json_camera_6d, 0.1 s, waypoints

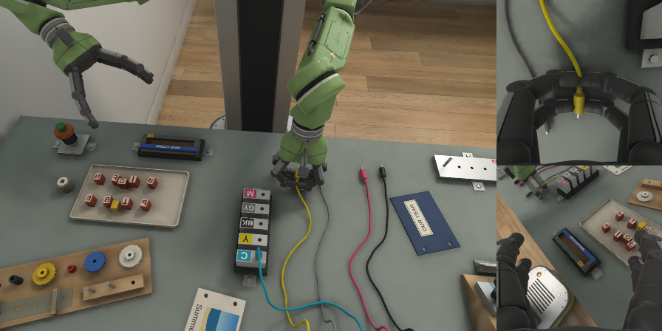R -266 -139 661, 66 73 20, -69 68 -23, 126, tips 18 -74 147, 18 74 147, -18 74 147, -18 -74 147. L 108 38 715, -2 68 74, -99 -14 10, 0, tips 18 6 129, 18 -3 129, -18 -11 130, -18 11 130. Base. Camera 625, -1 -55 -84
{"right": {"position": [-0.266, -0.139, 0.661], "rotation": [0.302, -0.014, -0.953, -0.692, 0.684, -0.229], "gripper": 0.126, "thumb": [0.018, -0.074, 0.147], "index": [0.018, 0.074, 0.147], "middle": [-0.018, 0.074, 0.147], "ring": [-0.018, -0.074, 0.147]}, "left": {"position": [0.108, 0.038, 0.715], "rotation": [-0.171, 0.723, -0.669, -0.985, -0.137, 0.104], "gripper": 0.000, "thumb": [0.018, 0.006, 0.129], "index": [0.018, -0.003, 0.129], "middle": [-0.018, -0.011, 0.130], "ring": [-0.018, 0.011, 0.130]}, "base": [0.000, 0.000, 0.000]}

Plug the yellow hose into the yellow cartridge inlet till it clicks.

{"right": {"position": [-0.266, -0.139, 0.661], "rotation": [0.302, -0.015, -0.953, -0.692, 0.684, -0.230], "gripper": 0.126, "thumb": [0.018, -0.074, 0.147], "index": [0.018, 0.074, 0.147], "middle": [-0.018, 0.074, 0.147], "ring": [-0.018, -0.074, 0.147]}, "left": {"position": [0.108, 0.038, 0.716], "rotation": [-0.172, 0.724, -0.668, -0.985, -0.139, 0.104], "gripper": 0.000, "thumb": [0.019, -0.014, 0.113], "index": [0.018, 0.026, 0.102], "middle": [-0.018, 0.020, 0.104], "ring": [-0.018, -0.020, 0.104]}, "base": [0.000, 0.000, 0.000]}
